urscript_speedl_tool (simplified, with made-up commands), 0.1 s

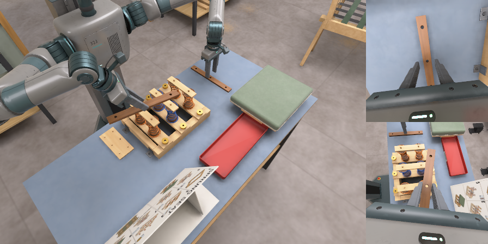R -163 631 530, 43 87 24, 49 0 -87, 29. L 136 866 945, 1 100 0, -70 0 -72, 49. Base. Camera 1771, -2 82 58, 100 2 0

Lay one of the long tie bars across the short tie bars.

right: speedl(in_tool([0.163, -0.043, 0.222, 0.28, 0.00, -0.47]), a=5)
right: rq_move(221)
left: speedl(in_tool([0.000, 0.000, 0.000, 0.00, 0.00, 0.00]), a=5)
left: rq_move(158)
set_base([0.000, 0.000, 0.00])
